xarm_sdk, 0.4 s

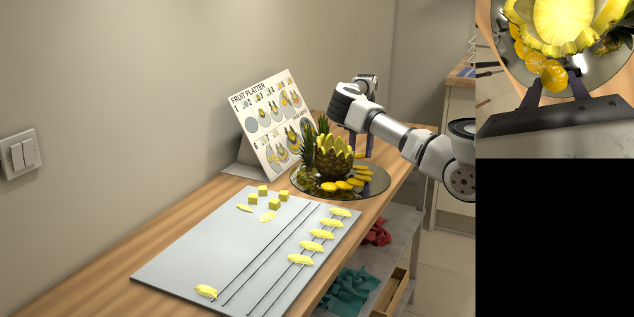R 627 -397 57, -7 30 -95, 96 -23 -14, 51. Base. Camera 128 1129 718, 50 -78 -39, -85 -52 -4
arm.set_servo_cartesian([627.2, -397.0, 57.4, -171.4, -15.6, 74.3])
arm.set_gripper_position(394)
base.move(0.0, 0.0, 0.0)

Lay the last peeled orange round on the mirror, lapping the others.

arm.set_servo_cartesian([654.6, -401.2, 28.2, -171.7, -15.5, 82.4])
arm.set_gripper_position(380)
base.move(-0.1, 0.1, 0.0)
